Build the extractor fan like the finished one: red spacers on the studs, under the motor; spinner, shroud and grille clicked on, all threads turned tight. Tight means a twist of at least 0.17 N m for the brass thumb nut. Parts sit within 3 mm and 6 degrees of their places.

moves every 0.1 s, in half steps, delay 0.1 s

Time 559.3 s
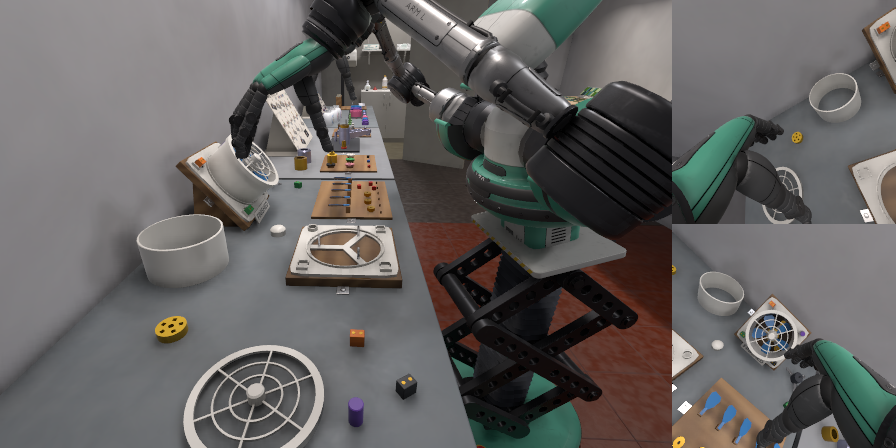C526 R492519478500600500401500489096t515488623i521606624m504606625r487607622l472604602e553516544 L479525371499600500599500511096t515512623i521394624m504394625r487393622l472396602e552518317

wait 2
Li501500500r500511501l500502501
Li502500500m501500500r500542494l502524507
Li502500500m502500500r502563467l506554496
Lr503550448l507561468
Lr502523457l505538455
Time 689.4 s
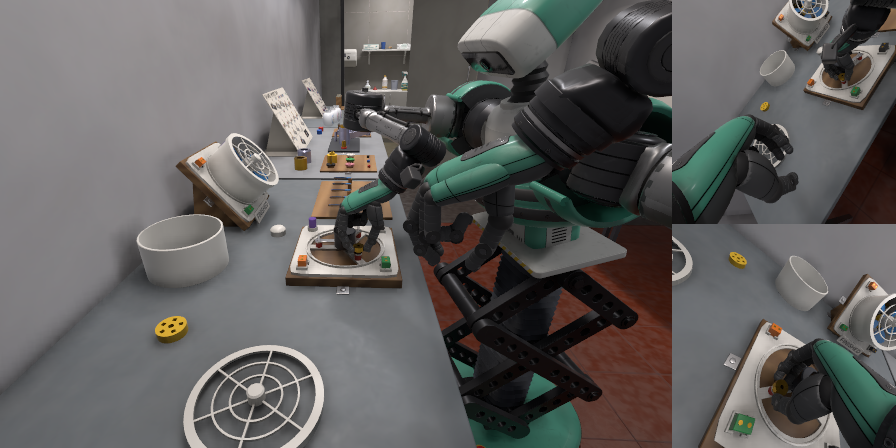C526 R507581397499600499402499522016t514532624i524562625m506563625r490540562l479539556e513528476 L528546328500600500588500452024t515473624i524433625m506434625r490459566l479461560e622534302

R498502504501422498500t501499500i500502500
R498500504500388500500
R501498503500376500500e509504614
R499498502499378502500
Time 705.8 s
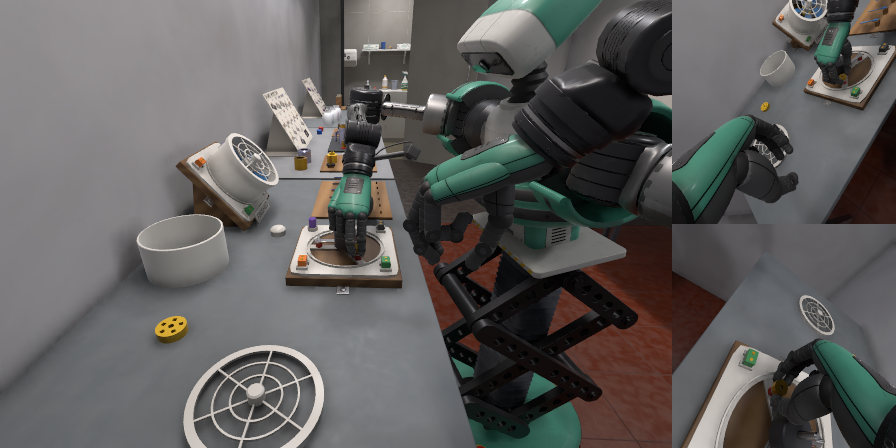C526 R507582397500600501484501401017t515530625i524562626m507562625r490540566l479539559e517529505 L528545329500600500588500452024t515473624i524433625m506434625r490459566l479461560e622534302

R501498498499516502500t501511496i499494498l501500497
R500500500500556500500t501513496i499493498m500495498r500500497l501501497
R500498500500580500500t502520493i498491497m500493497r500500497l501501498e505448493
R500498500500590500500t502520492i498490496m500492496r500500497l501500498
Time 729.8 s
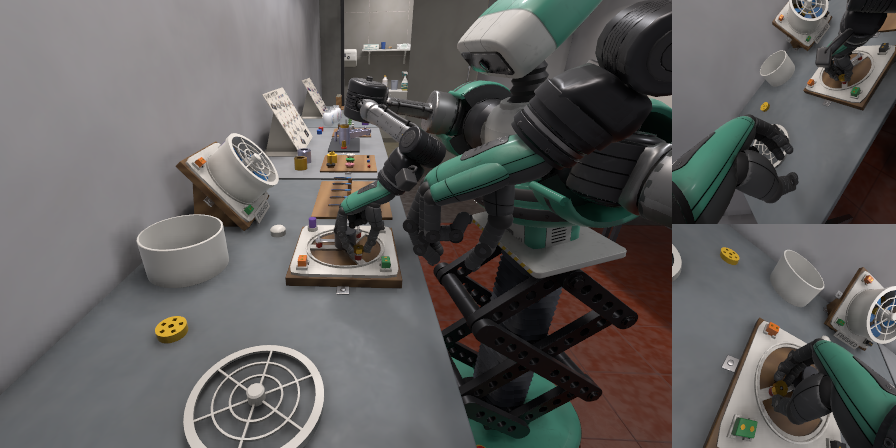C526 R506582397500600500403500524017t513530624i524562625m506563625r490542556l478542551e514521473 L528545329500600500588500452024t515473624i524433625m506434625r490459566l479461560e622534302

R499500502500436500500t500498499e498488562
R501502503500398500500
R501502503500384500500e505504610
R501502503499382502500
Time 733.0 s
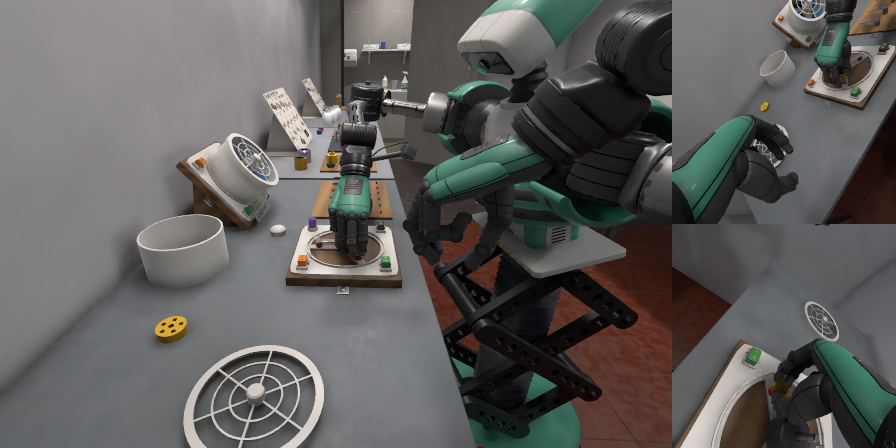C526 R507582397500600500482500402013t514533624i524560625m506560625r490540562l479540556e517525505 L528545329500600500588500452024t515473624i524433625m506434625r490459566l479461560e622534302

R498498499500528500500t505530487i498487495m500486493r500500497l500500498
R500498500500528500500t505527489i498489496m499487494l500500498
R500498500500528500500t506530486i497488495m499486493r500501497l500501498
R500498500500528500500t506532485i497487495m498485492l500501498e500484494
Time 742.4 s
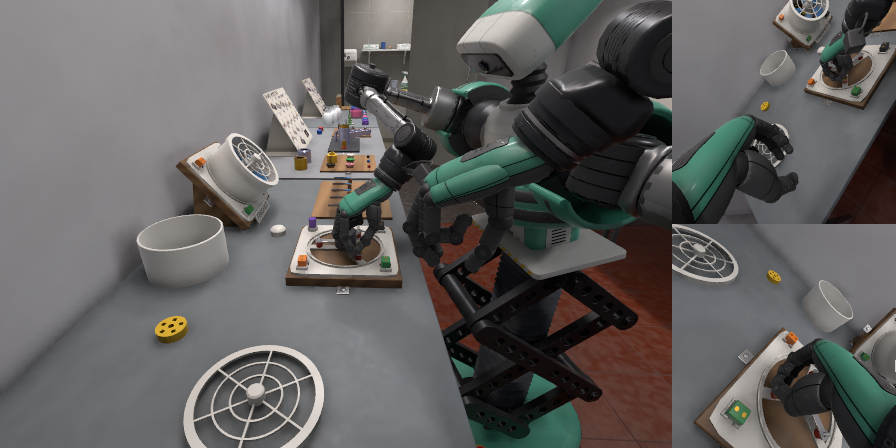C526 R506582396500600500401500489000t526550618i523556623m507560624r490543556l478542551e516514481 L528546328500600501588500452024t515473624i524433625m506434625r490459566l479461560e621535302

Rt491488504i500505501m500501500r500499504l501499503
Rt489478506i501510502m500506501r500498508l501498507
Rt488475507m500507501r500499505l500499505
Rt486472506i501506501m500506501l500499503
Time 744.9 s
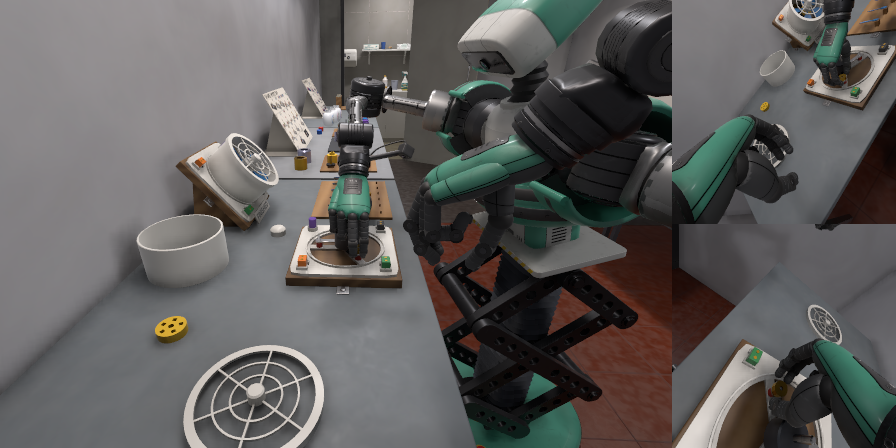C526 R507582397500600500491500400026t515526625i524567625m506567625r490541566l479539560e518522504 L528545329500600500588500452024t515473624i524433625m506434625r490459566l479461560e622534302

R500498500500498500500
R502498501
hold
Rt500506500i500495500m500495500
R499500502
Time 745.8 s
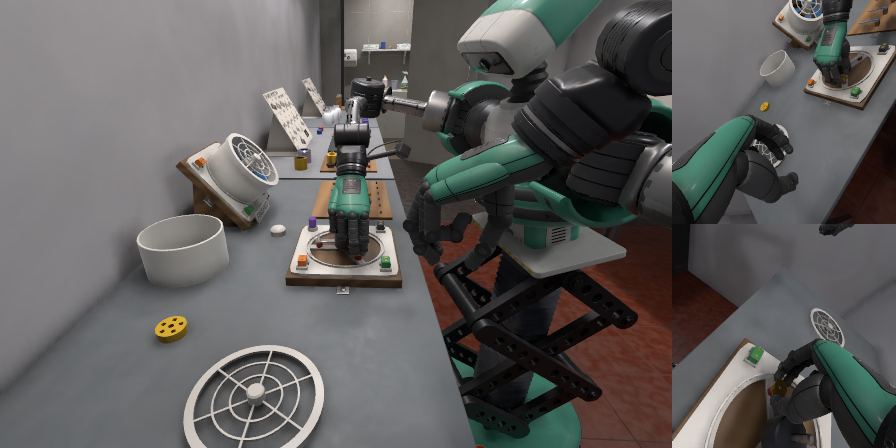C526 R506582397501600500493500400017t515531625i524562625m506563625r490541566l479539560e518523504 L528545329500600500588500452024t515473624i524433625m506434625r490459566l479461560e622534302

Rt505538481i497482493m499482491
Rr500500497l501500497
R501498498500506500500t504537481i497481493m499482492r500500497
R501498498500516500500l501501498
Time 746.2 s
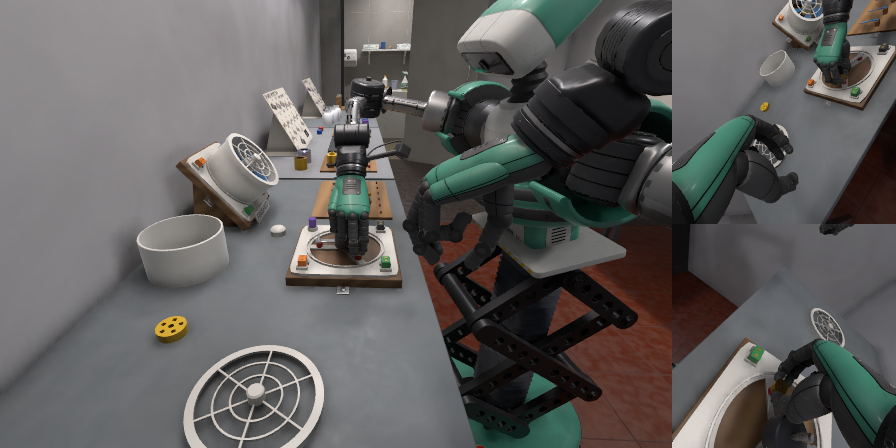C526 R506582398501600500493500400012t516534624i523561624m506561624r490540562l479539556e518523504 L528545329500600500588500452024t515473624i524433625m506434625r490459566l479461560e622534302

R501498498499524502500t503534482i497483493m500484492r500500497l500500498
R501498498499526502500t502531486i496485494m502490495l500500498
R501498498500528500500t502525489i497488495m502493496r500501497l500500498
R501498498500528500500t502522491i498490496m501493497l500501498
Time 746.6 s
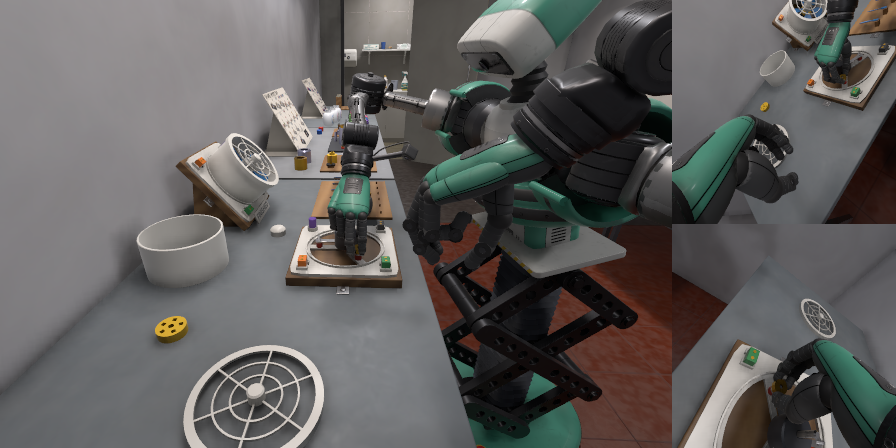C526 R506582398500600499477499403010t514534624i524560625m505559624r491540559l479539554e518520505 L528545329500600500588500452024t515473624i524433625m506434625r490459566l479461560e622534302

R501500498500528500500t503519493i498491497m501494497r499501498
R499500497500528500500t503517494i497492497r499501498l500501499
R499500497502530501500t504517494m500493497l500501499e501480487
R498500499502530501500t505518493r500501499
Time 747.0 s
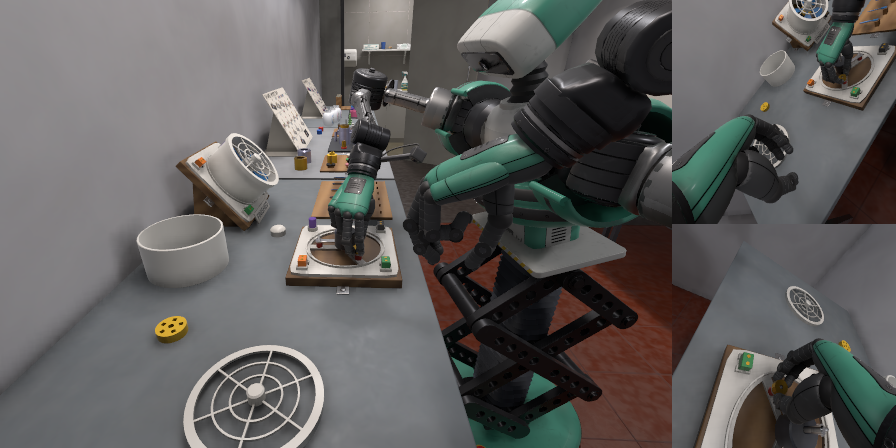C526 R507582397500600499458499409012t512534624i524560625m506560624r490542557l479541552e519517504 L528545329500600500588500452024t515473624i524433625m506434625r490459566l479461560e622534302

R498498499500530500500t507522492i497491497m500491497r500501499l500501499
R497500501500530500500t509524490i497489496m500489495
R497500501500528500500t510527489i497488495m499487494
R497500501502528501500t511526489m499487494r500501500
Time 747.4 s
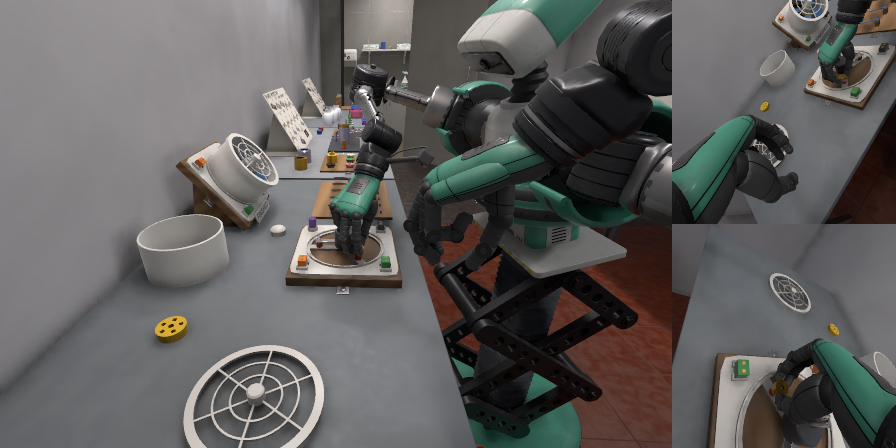C526 R507582397500600499440499420011t510534623i524559625m506561625r490543556l478542551e518514501 L528545329500600500588500452024t515473624i524433625m506434625r490459566l479461560e622534302

R497498501502530501500
R497498503500530500500t513525490i497489496e498486480
R497500503500530500500
R499500502500530500500t515525490m499488495
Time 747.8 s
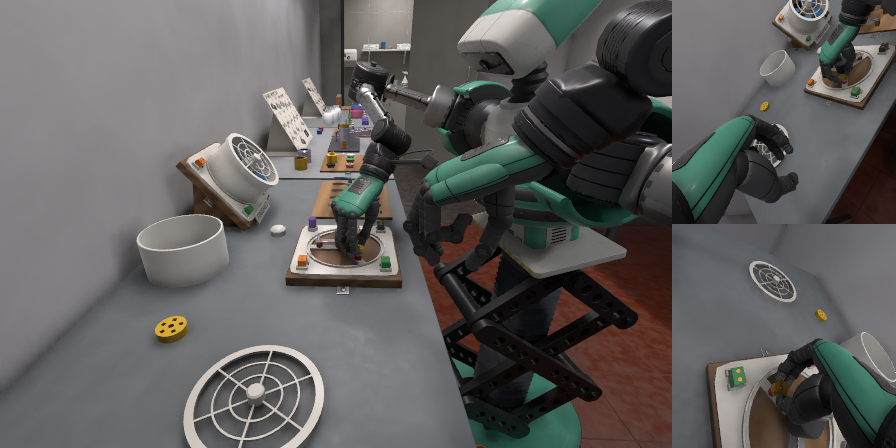C526 R506582397500600499426499433011t509534623i523560625m506560624r490543556l478542551e518513498 L528545329500600500588500452024t515473624i524433625m506434625r490459566l479461560e622534302

R501498498500524500500t514524490m500491496
Rt514523491m500495498
Rt514521492
R503498499500502500500t515521492i498488496m500496498
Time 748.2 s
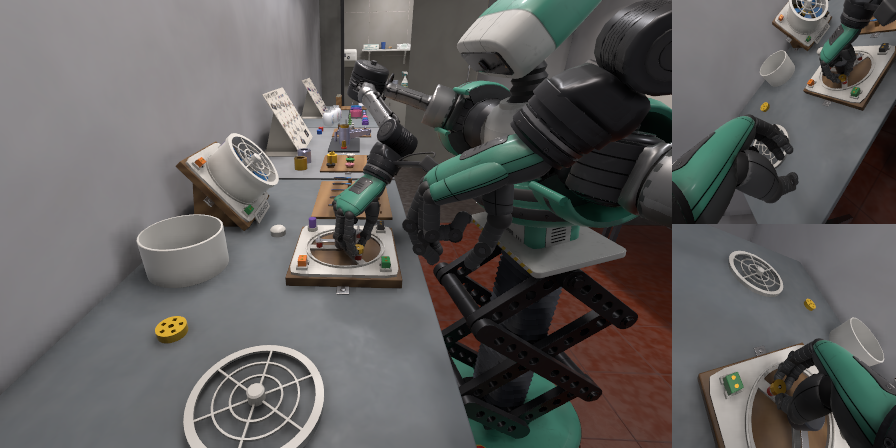C526 R506582398500600499418499443009t510535623i523561625m506557624r490543556l478542551e518512495 L528545329500600500588500452024t515473624i524433625m506434625r490459566l479461560e622534302

Rt515520493i498490496
Rt515519493m500496498
R502498496501504498500t515517494
R502498496501514498500i497488496
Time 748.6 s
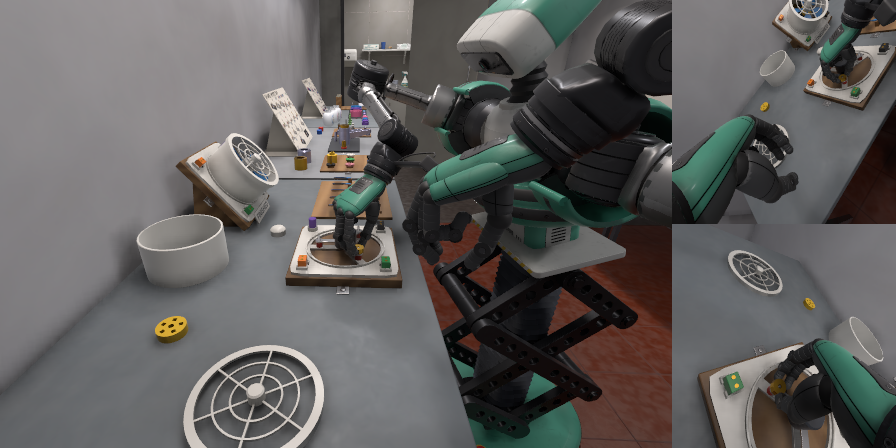C526 R506582398499600499417499444010t511535623i524561625m506558624r490543556l478542551e518512495 L528545329500600500588500452024t515473624i524433625m506434625r490459566l479461560e622534302

R502498496500522500500t516520492i497487495m500495498
R503498497500524500500t516521492
R503498497500524500500i497486495
R502498496500526500500t517522492m499494498e500490474
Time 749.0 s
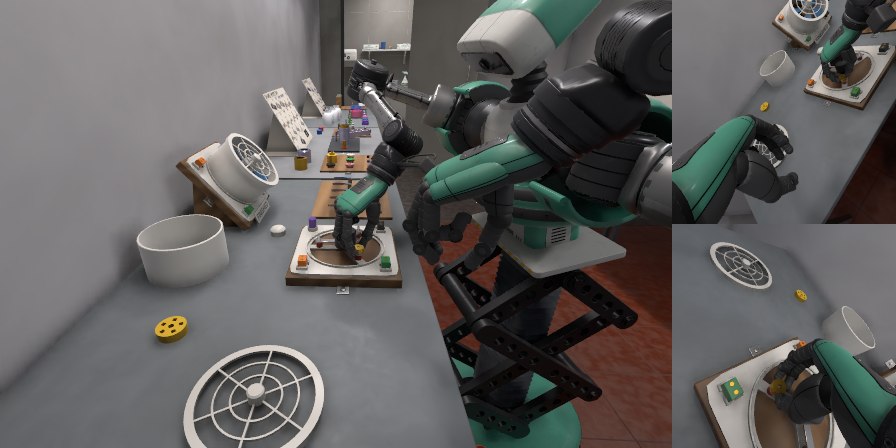C526 R506582398500600499410500456010t510535623i524561625m506558624r490543556l478542551e517511492 L528545329500600500588500452024t515473624i524433625m506434625r490459566l479461560e622534302

R502498496502526501500
R502498496502526501500
R504498495500520500500t509512496i499492497m500499499
R505500493498512499500t500501500i501499500m501502501
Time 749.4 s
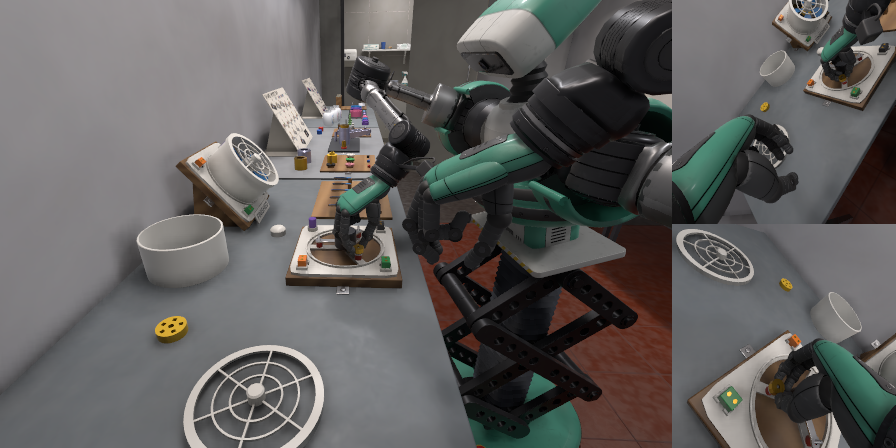C526 R506582398499600500404499473008t510535623i523561625m505555623r490543556l478542551e517510487 L528545329500600500588500452024t515473624i524433625m506434625r490459566l479461560e622534302

Rt500499500i501501500m501503501
Rt501498500i500502500m500503500
R503500497t502497500i500502500m500503500
Ri500503500m500503500
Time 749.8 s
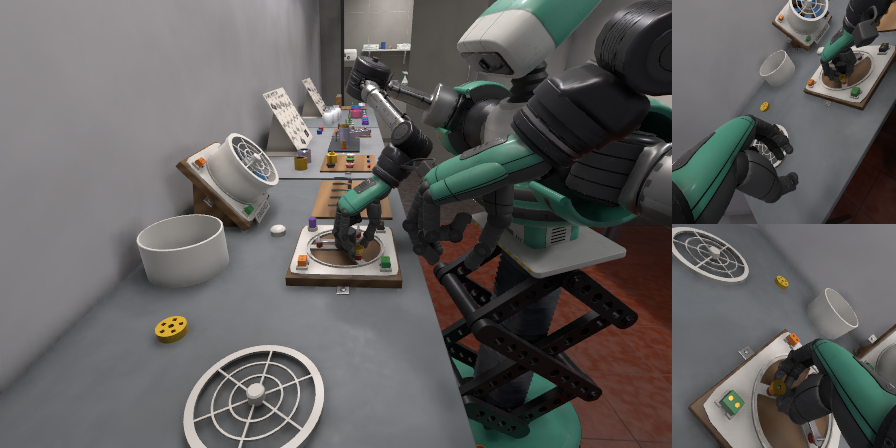C526 R506582398499600500403499476014t508532623i524563625m506559624r490543556l478542551e517510485 L528545329500600500588500452024t515473624i524433625m506434625r490459566l479461560e622534302

Rt504494500i500505500m500507501r500499502l500500502
Rt505494501i500503500m500508501r500498506l500499503
Rt504496501i500501500r500499504l501498506
Rm501502500r500497504l500499503
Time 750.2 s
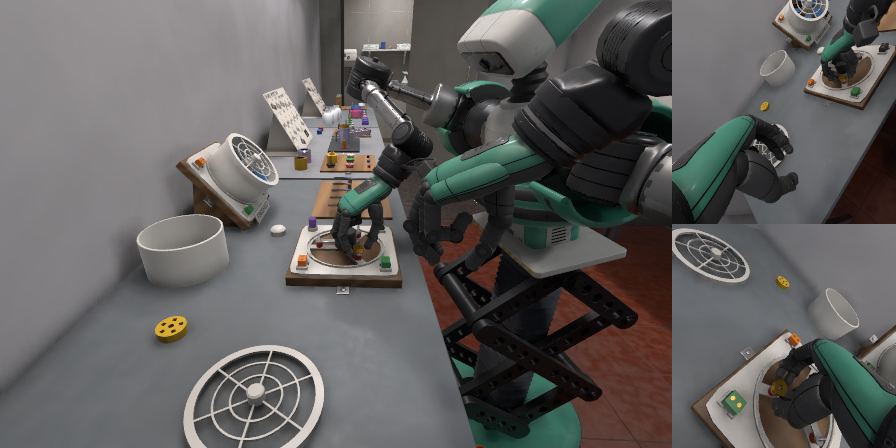C526 R507582397499600499403499476026t513526624i524568625m506567625r490542560l478541553e517510485 L528545329500600500588500452024t515473624i524433625m506434625r490459566l479461560e622534302

Rt502500500r500498504l501497504
Rm500499500l501498504
Rl501499504
Rr500500502l500500503
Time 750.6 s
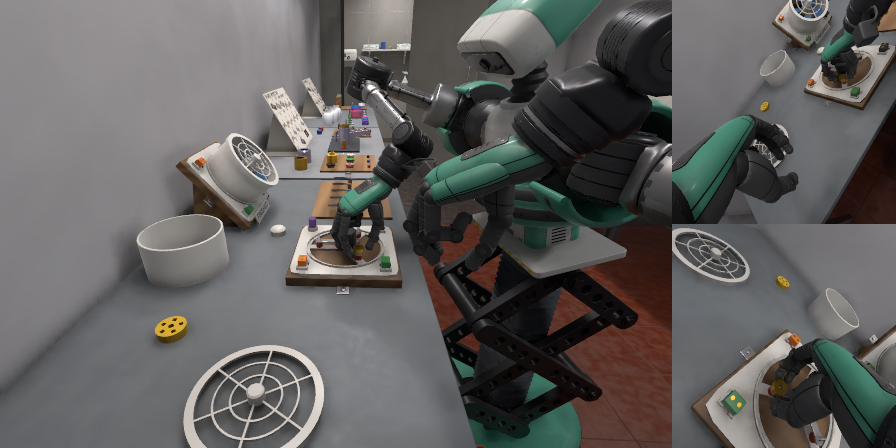C526 R507582397499600500403499476026t515526624i524567625m506567625r490539564l479538558e517510485 L528545329500600500588500452024t515473624i524433625m506434625r490459566l479461560e622534302

Rr500501501l500501503
Rr500501501
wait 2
R500476500
R501450503
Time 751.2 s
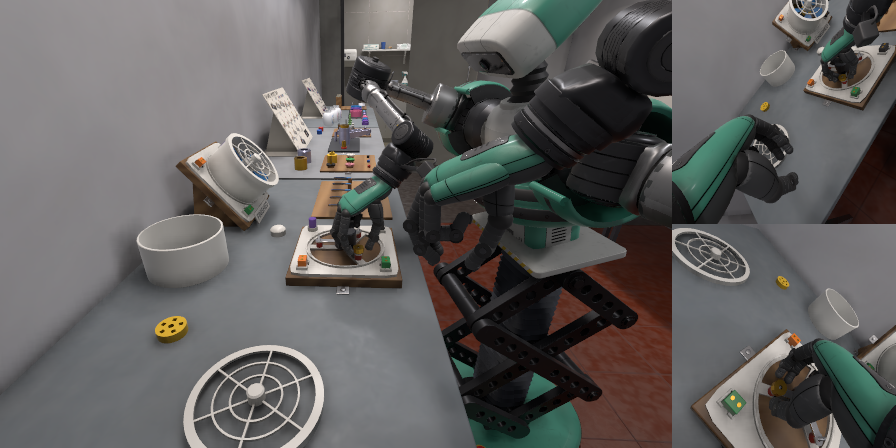C526 R507581397499600500403499476026t515526624i524567625m506567625r490540566l479539561e517510485 L528545329500600500588500452024t515473624i524433625m506434625r490459566l479461560e622534302

R502428512l500500499e516466524
R503422523501496498500l500500498
R506432539500478500500
R508452555500456500500
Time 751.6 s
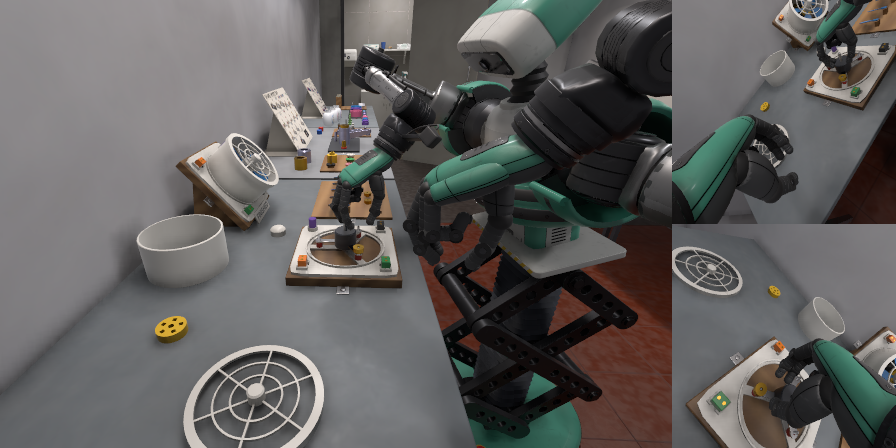C526 R507567400500600500404500473026t515526624i524567625m506567625r490540566l479539560e520504490 L528545329500600500588500452024t515473624i524433625m506434625r490459566l479461560e622534302

R509472573500442500500
R511486584500438500500m500501500e543536637
R512496591500436500500e557548636
R513498594500434500500e569558628
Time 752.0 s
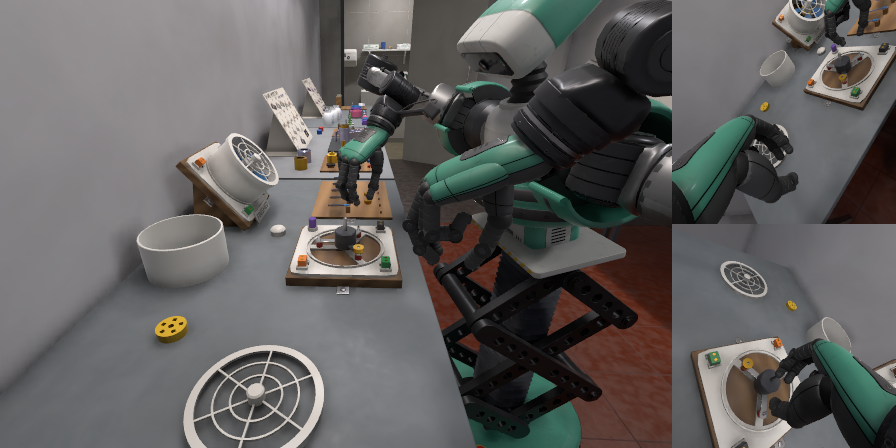C526 R509562416499600500422499437026t515526624i524567625m506567625r490540566l479539560e526508514 L528545329500600500588500452024t515473624i524433625m506434625r490459566l479461560e622534302

R511498595500434500500e575562611
R510500597500434500500e582556594
R511500595500434500500
R512500596501434498500i500501500
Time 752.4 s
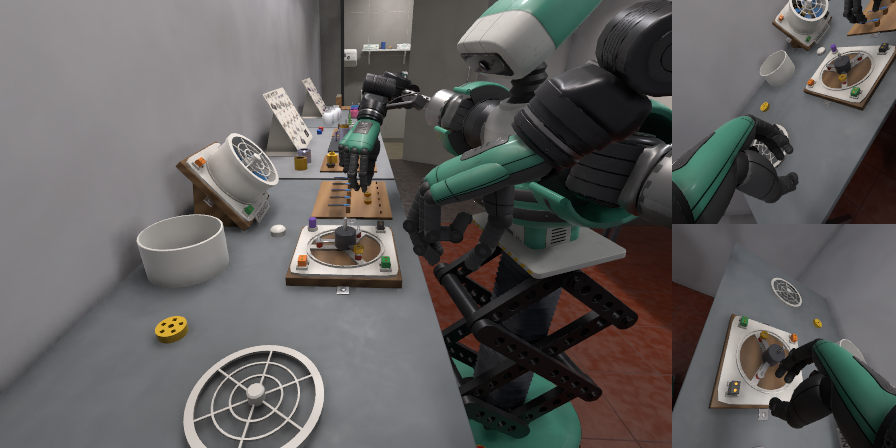C526 R512562436499600499459499409027t515526624i524567625m506568625r490540566l479539560e542520538 L528545329500600500588500452024t515473624i524433625m506434625r490459566l479461560e622535302

R512500596503434499500
R512500596503434499500
R511500595501434498500
R511502595501434498500
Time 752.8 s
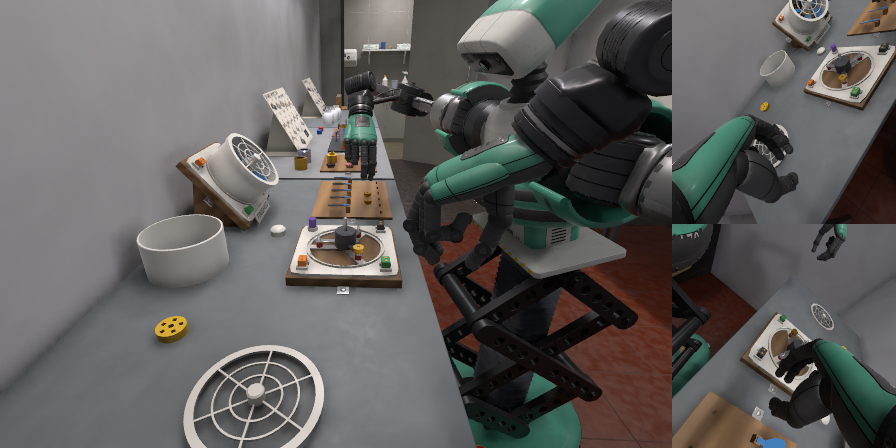C526 R515562455499600499504499400027t515526624i524568625m506568625r490540566l479539560e555528547 L528545329500600500588500452024t515473624i524433625m506434625r490459566l479461560e622534302

R511510589503434499500
R509520577503436499500
R508536566503446499500
R506550554503460499500
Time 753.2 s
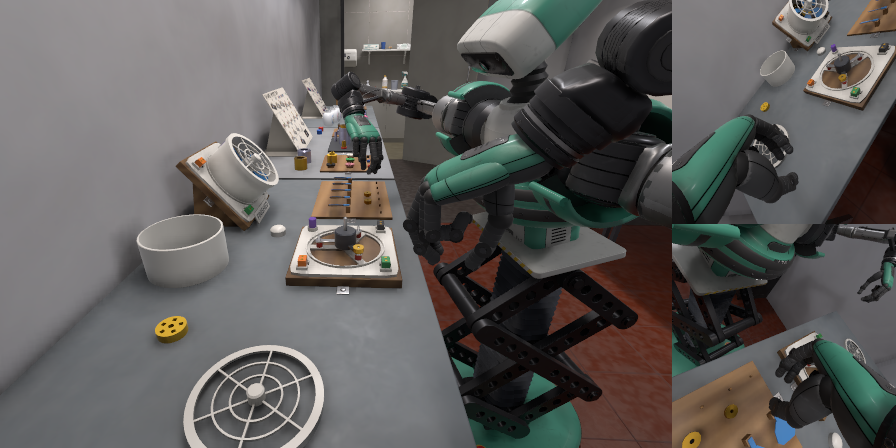C526 R517564473499600498547499412027t515526624i524568625m506568625r490540566l479539560e560531550 L528545329500600500588500452024t515473624i524433625m506434625r490459566l479461560e622534302

R505566541503478499500
R503572525
R502566512
R498548504
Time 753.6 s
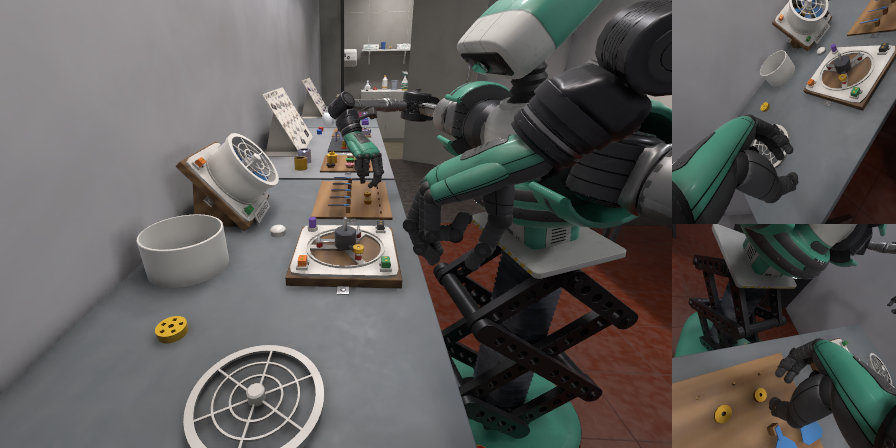C526 R518578480500600499559499419027t515526624i524568625m506568625r490540566l479539560e563534551 L528545329500600500588500452024t515473624i524433625m506434625r490459566l479461560e622534302

R500526500
hold
hold
hold
hold
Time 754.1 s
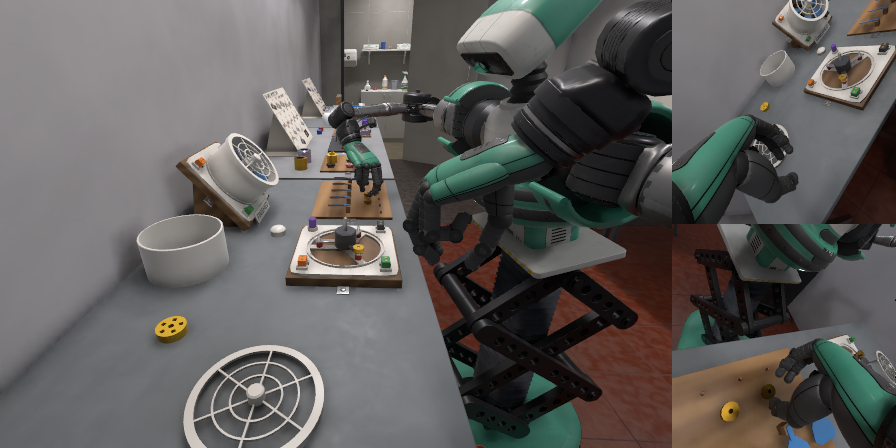C526 R518583480500600500559500419027t515526624i524568625m506568625r490540566l479539560e564535551 L528545329500600500588500452024t515473624i524433625m506434625r490459566l479461560e622534302

R500514500
R502530501
R501536503
R499532502502498501500t500502500i500498500m500498500
